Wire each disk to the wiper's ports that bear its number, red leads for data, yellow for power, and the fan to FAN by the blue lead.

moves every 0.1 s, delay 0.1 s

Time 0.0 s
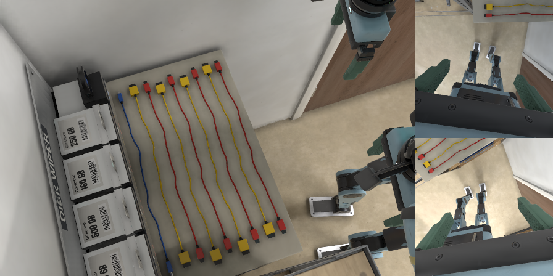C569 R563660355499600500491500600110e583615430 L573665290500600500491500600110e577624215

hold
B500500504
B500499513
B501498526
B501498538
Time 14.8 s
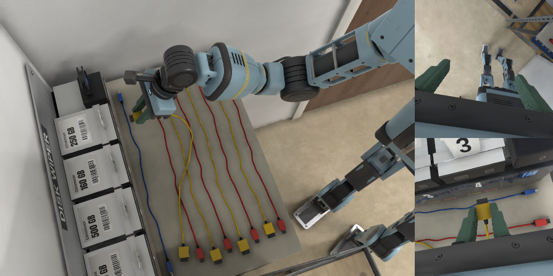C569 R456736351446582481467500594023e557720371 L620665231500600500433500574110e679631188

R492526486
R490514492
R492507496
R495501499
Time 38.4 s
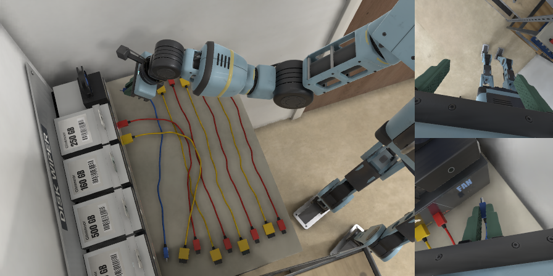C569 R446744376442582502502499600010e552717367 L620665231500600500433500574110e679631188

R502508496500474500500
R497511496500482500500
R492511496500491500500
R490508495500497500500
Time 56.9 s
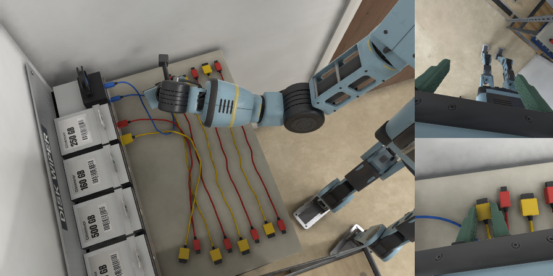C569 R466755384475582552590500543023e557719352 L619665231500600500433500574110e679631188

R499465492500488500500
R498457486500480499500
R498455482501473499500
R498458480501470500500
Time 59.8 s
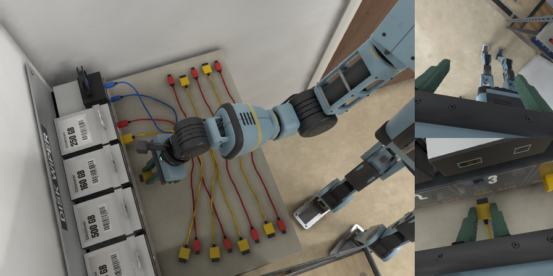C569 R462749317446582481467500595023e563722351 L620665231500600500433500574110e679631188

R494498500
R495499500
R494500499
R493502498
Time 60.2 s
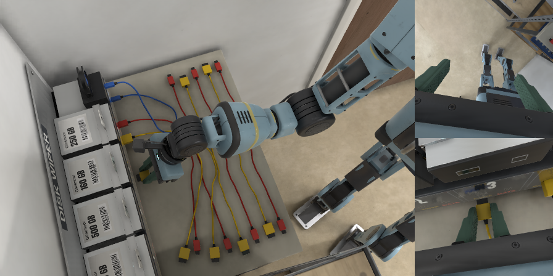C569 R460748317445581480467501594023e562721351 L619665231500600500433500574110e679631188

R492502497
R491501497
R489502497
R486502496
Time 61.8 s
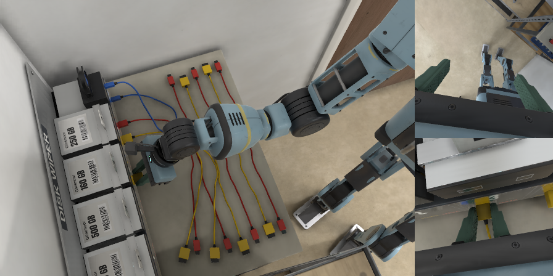C569 R455749316445581480467501594023e558719350 L619665231500600500433500574110e679631188

R501501500500500500510
hold
hold
R500499500
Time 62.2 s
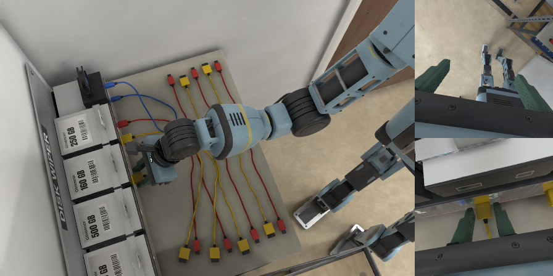C569 R456749316445581480467501594033e559719350 L620665231500600500433500574110e679631188

R501499500
R502496501
R504491502
R507482503
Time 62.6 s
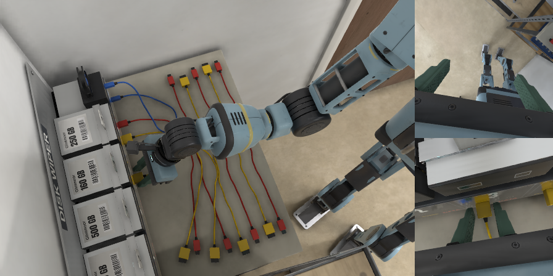C569 R456748316445581480467501594033e559720350 L619665231500600500433500574110e679631188

R511474503500500500497e505502497
R515465504
R518461507500501500493
R517464513500506500500
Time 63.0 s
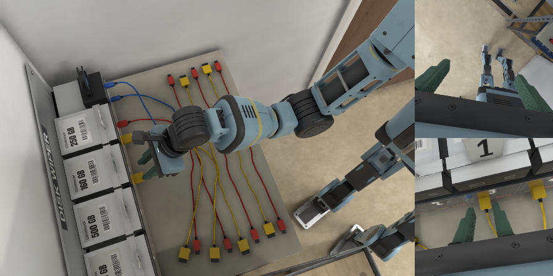C569 R462735318444581480467501594024e561720350 L620665231500600500433500574110e679631188

R514471521501512499500
R510482531501520499500
R506492539500527500500
R505498544500530500500
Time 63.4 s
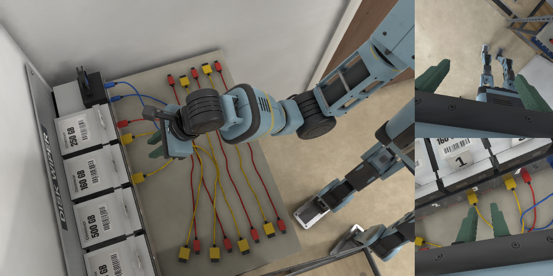C569 R468724329442581493489501599023e562721349 L620665231500600500433500574110e679631188

R504499545500532500500
R505500546500533500500
R505502545500532500500
R506503545500532500500
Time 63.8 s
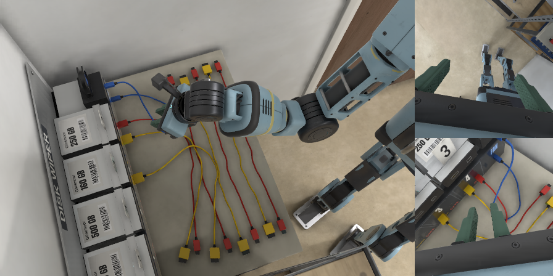C569 R469724349446582521537501593023e564721347 L620665231500600500433500574110e679631188

R506504545501532500500
R507506544501532500500
R507510543500531500500
R507520540500528500500
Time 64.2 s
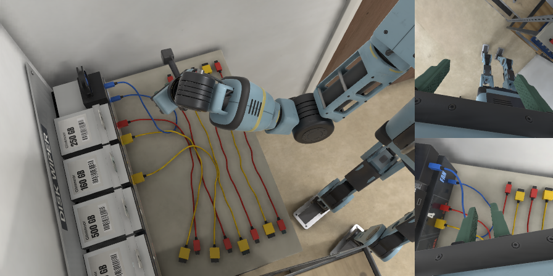C569 R472727369463582544577501564023e561720346 L620665231500600500433500574110e679631188

R507531536500525500500
R506539530500518500500
R504541525500511500500
R502533518500505500500
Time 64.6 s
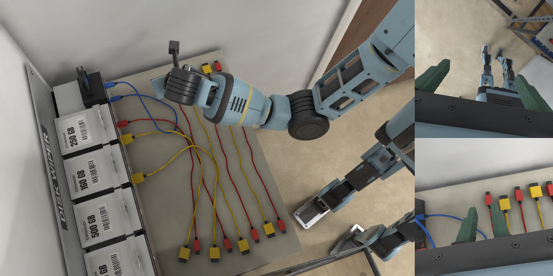C569 R475741384480582554593500535023e559719348 L619665231500600500433500574110e679631188

R501521511
R501510505500500500500
hold
hold
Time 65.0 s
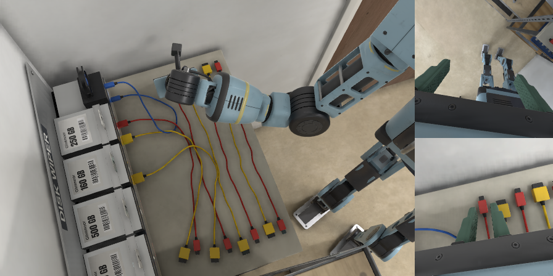C569 R475749388481582554595500533023e561721351 L620665231500600500433500574110e679631188

R499502501
R498505502
R497509504
R497511505
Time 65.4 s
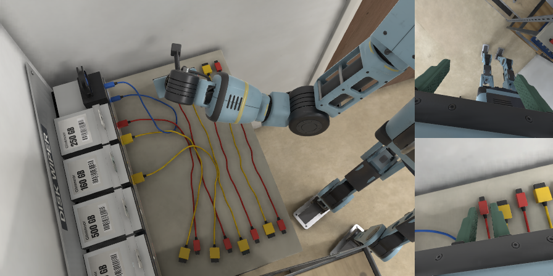C569 R475751389481582554595500533023e561721351 L620665231500600500433500574110e679631188

R497511504
R498510503
R499507502
R500504501
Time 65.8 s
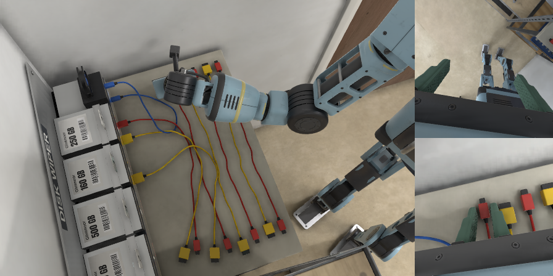C569 R474756390481582554595500533023e560721353 L619665231500600500433500574110e679631188

hold
hold
R500500500500500500477
hold
hold
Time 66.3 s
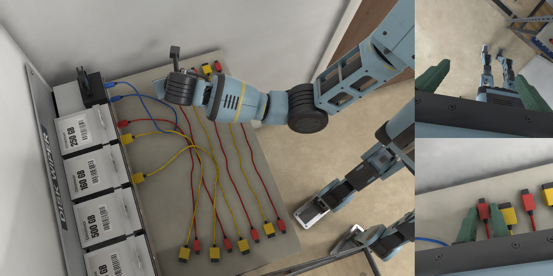C569 R474756391481582554595500533016e560721353 L620665231500600500433500574110e679631188

hold
hold
R500495499
R499488499500499500500
R498477496500494500500e502501503
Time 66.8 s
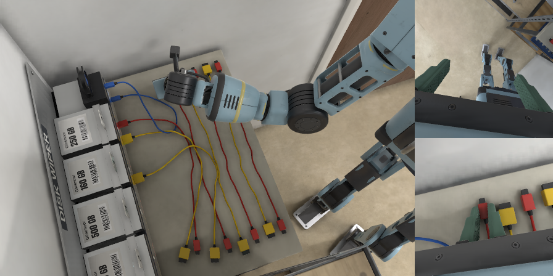C569 R474755390481582554595500533015e560721353 L619665231500600500433500574110e679631188

R497467492500487500500
R497460488500478500500
R496457484501472499500
R494459481501469499500
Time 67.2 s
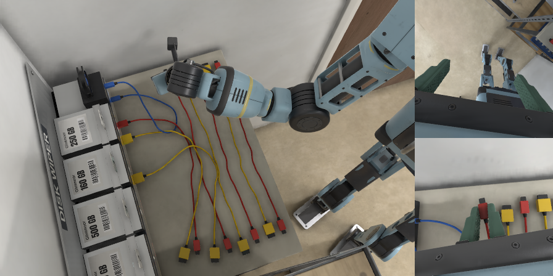C569 R472742387471582549586500551015e562722354 L619665231500600500433500574110e679631188

R494466480500468500500
R494476480500467500500
R495485480500467500500
R496494480500467499500
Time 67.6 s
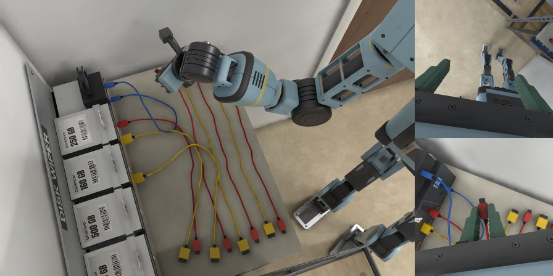C569 R470727379450581530552500585015e563723359 L619665231500600500433500574110e679631188

R496499479500467499500
R496500478500467500500
R497500477500468500500
R497500472500472500500
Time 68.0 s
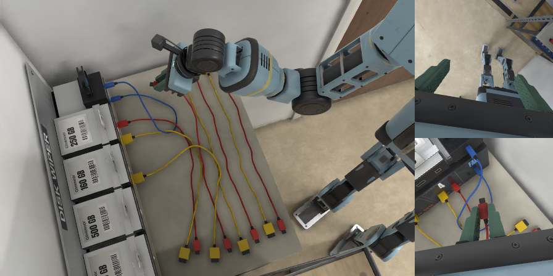C569 R469725369442582503504500600015e564724367 L619665231500600500433500574110e679631188

R496500465500477500500
R494500456500485500500
R494504450500493500500
R494516451
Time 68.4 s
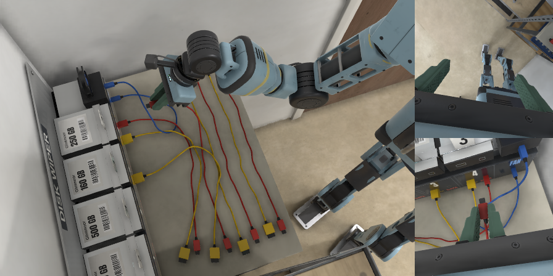C569 R467725354444581483470499595015e562722368 L620665231500600500433500574110e679631188

R494529458
R493540465499500500500
R493544473
R490537480
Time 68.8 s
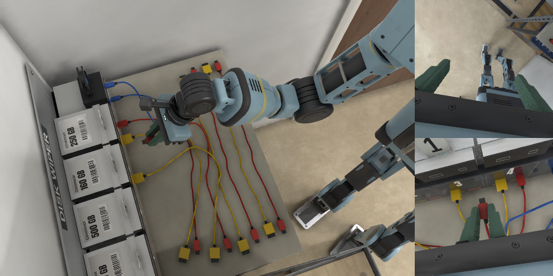C569 R464736335445582482468500595015e564723359 L620665231500600500433500574110e679631188

R487526486
R487514492
R490506497
R495501499
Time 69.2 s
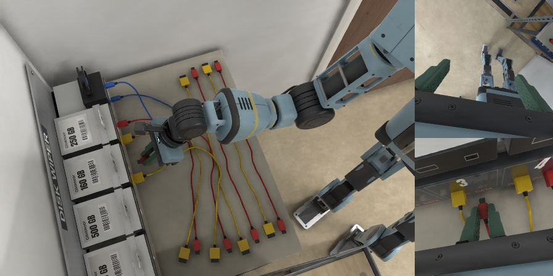C569 R459748328445581481468500595015e563722356 L619665231500600500433500574110e679631188

R499500500
hold
hold
R497499501499499500500
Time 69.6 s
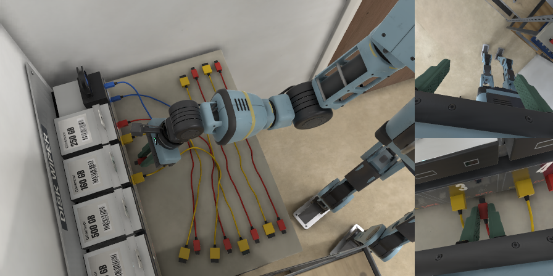C569 R458749327445581481468500595015e561722355 L620665231500600500433500574110e679631188

R495498502499499501500
R495498501
R495500500
R494501499
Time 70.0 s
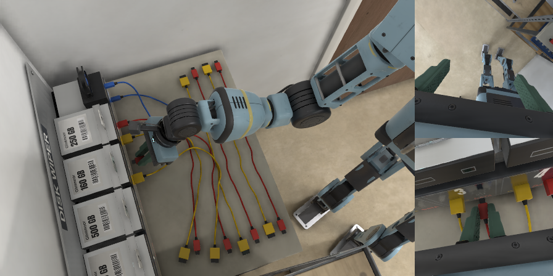C569 R456748328444581480467501594015e560721356 L619665231500600500433500574110e679631188

R493502498
R492502498
R491501498
R489502497
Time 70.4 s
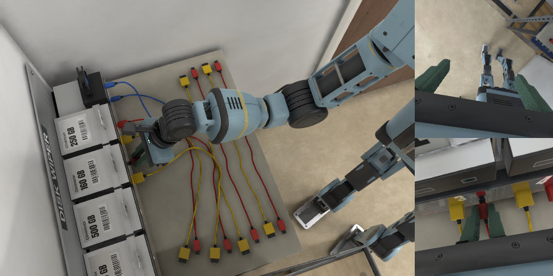C569 R454748327445581480467501594015e558720355 L620665231500600500433500574110e679631188

R487502497
R485503496
R483503496
hold
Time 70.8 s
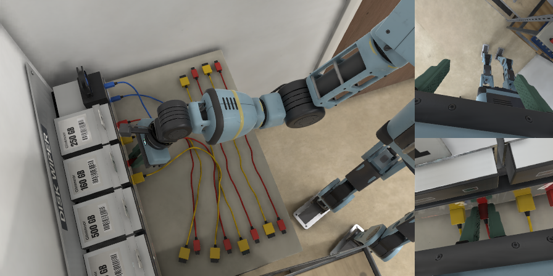C569 R452748327446582481467501594015e555718355 L620665231499600500433500574110e679631188

hold
hold
R492502498
R498502500
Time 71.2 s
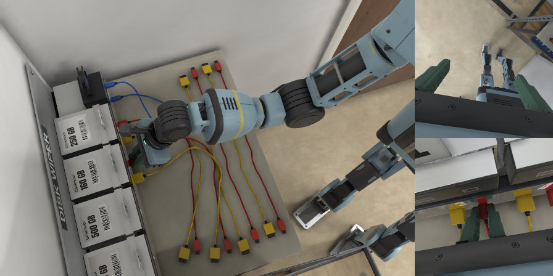C569 R452748327446582481467501594015e555718354 L621665231499600500433500574110e679631188

R500501500
R501501500
R501501500
hold
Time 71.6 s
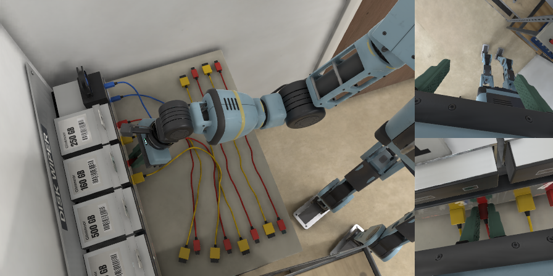C569 R452749327444581480467500594015e556719355 L619665231500600500433500574110e679631188

hold
R501501501500500499510
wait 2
R501501501500500500500
hold
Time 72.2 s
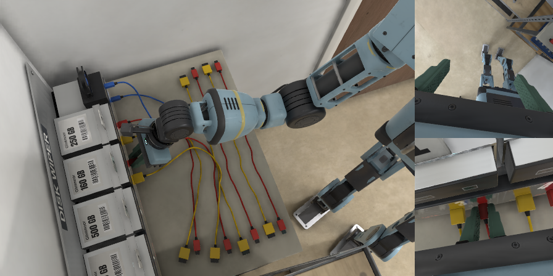C569 R452749327444581480467501594015e557719355 L619665231500600500433500574110e679631188

hold
R501497500
R503494500
R506488502
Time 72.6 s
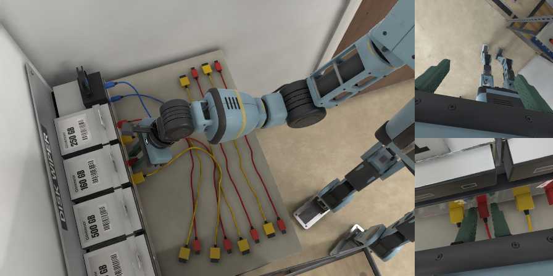C569 R453748327444581480467501594025e557719355 L619665231500600500433500574110e679631188

R509480503
R512470504
R516463505
R519463502500498500507
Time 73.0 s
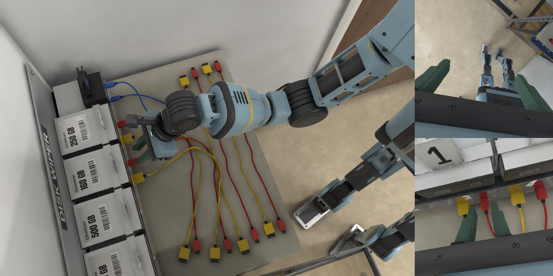C569 R457737329444581480467501594025e558720356 L619665231500600500433500574110e679631188

R522467494500493499500
R526476480500486499500
R529486466501479499500e505502497
R532495456501473499500e506503495
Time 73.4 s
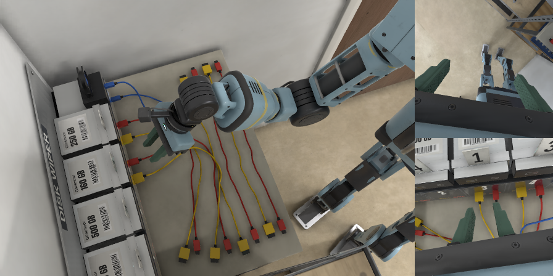C569 R468725323448581472453501588032e559721357 L620665231500600500433500574110e679631188

R533498452500470500500
R536501449500468499500
R536500449500469499500
R535504451500469499500
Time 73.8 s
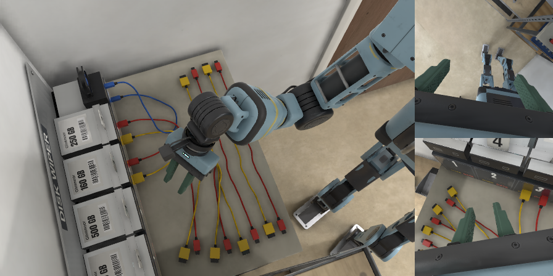C569 R483724302466581453419500558032e561722355 L620665231500600500433500574110e679631188

R534509453500470499500e499498489
R531518457500473499500e503499489
R527528463500478500500e506501492
R522537471500484500500e509504496
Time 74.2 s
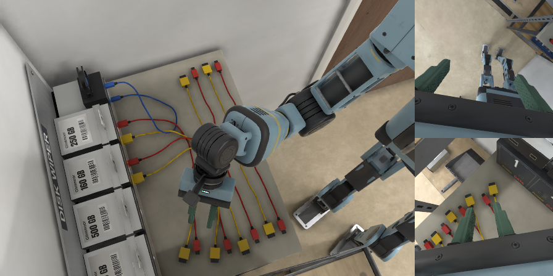C569 R498729283489582443402500519032e561721351 L620665231500600500433500574110e679631188

R518543478500490499500e512506498
R512538484500495500500e512505498
R507526490
R504514494
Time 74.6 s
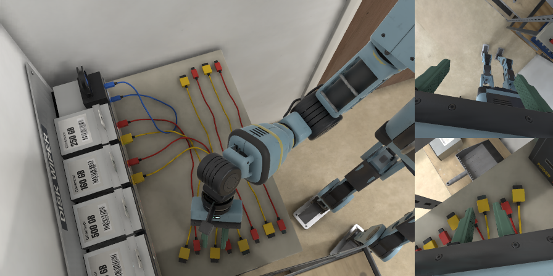C569 R505746274497582443400500506032e566723350 L619665231500600500433500574110e679631188

R502506498500500500500
hold
hold
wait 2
R499502499500500500497
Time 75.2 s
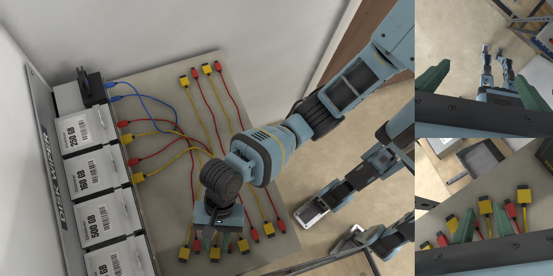C569 R506748273497582443400500506032e567723349 L619665231500600500433500574110e679631188

R498505497500500500497
R498508495
R498510494500501500500
R498511495
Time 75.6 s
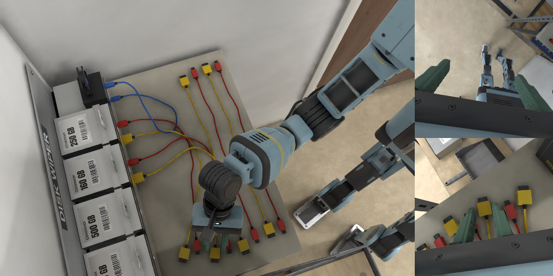C569 R505750271497582443400500506029e567723349 L620665231500600500433500574110e679631188

R498510497
R499507498
R500504499
hold
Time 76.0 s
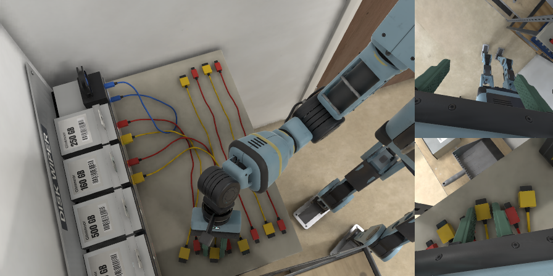C569 R504755270497582443400501507029e567723348 L620665231500600500433500574110e679631188

hold
hold
R500500500500500500471
hold
hold
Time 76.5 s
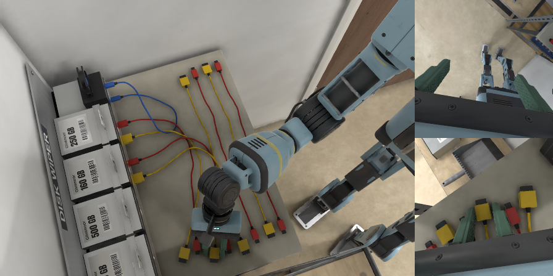C569 R504755270497582443400500507025e567723348 L620665231500600500433500574110e679631188

hold
R500497500
R500493500
R498483503500502500500
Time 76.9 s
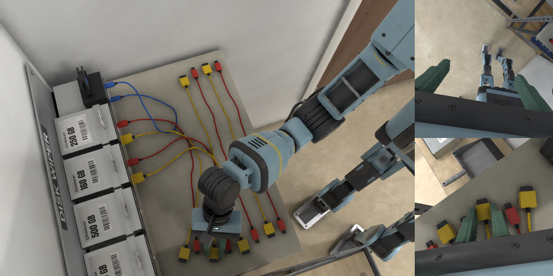C569 R504754270497582443400500507022e567723348 L619665231500600500433500574110e679631188

R496471507500504500500
R492461512500507500500
R487454519500510500500e493497499
R483454526500514500500
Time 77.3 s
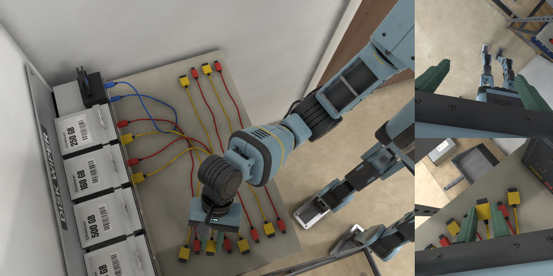C569 R502740274492582443401500515022e565722348 L620665231500600500433500574110e679631188

R480461532500519500500
R475471540500522500500
R471484547500525500500
R468493552501528500500e501502509
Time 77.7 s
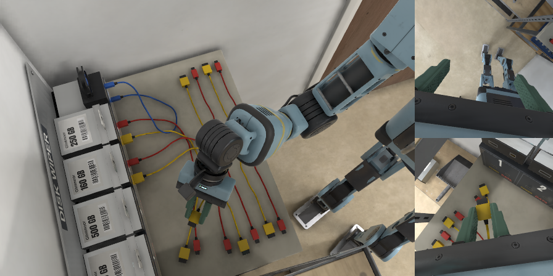C569 R492725290475582448410500544022e563721350 L620665231500600500433500574110e679631188

R468497554501530500500
R468499554501530500500
R468500555501530500500
R468500555500527500500
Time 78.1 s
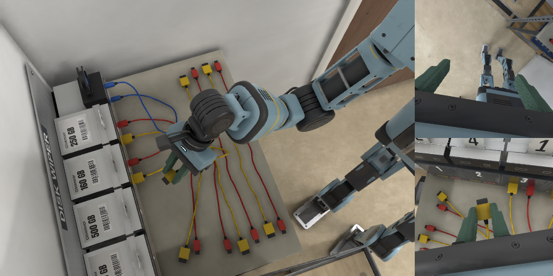C569 R477724313456582465438500579022e562722354 L620665231500600500433500574110e679631188

R469500555500523501500
R470502552501517501500
R472506547501510500500
R473510536500505500500
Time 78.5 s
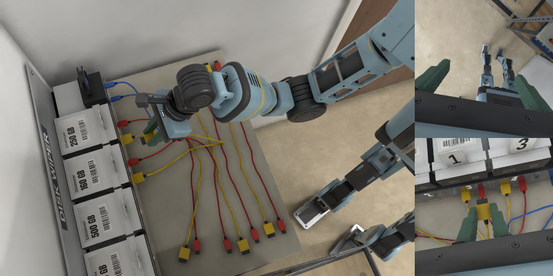C569 R463725337447582480465500594023e558720359 L620665231500600500433500574110e679631188

R476512520
R481510508
R487505501
R493502498
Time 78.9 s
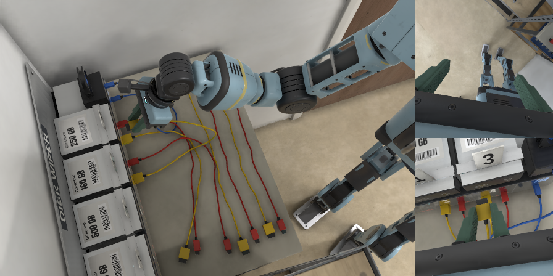C569 R454729344447583481468501595023e553717364 L619665231500600500433500574110e679631188

hold
hold
hold
hold
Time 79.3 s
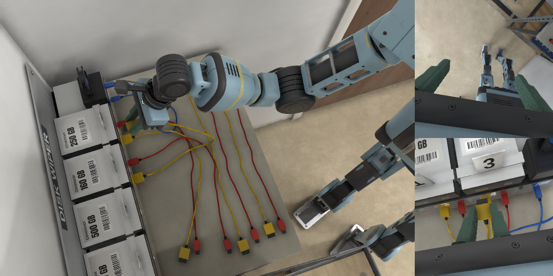C569 R453729344446582481468500595023e552716363 L620665231500600500433500574110e679631188

R497499500
R495499500
R494499500
R494499499
R494500498
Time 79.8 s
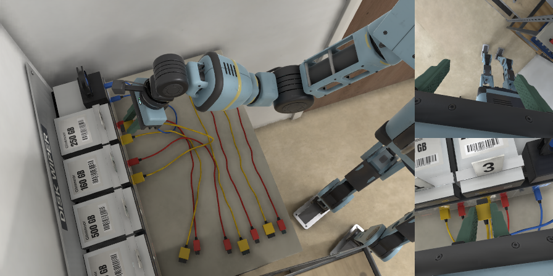C569 R451729344447582481468500595023e550715363 L619665231500600500433500574110e679631188

R493502498
R491502498
R490502497
R489502497
